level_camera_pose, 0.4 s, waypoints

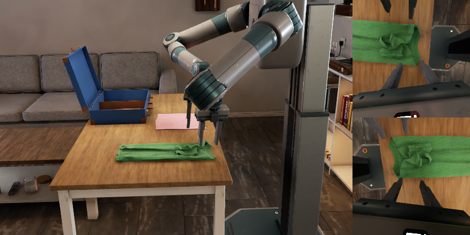R 76 605 1680, -10 99 -10, -98 -8 19, 58. L 120 619 1519, -8 98 19, 97 4 22, 58. Base. Camera 701, -1 32 95, 100 2 0
R519651670490599490402492519058 L530655630492598519597504522058 B500500500

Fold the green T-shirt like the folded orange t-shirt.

R531658666491599486400491498058 L535658631492599514600508502058
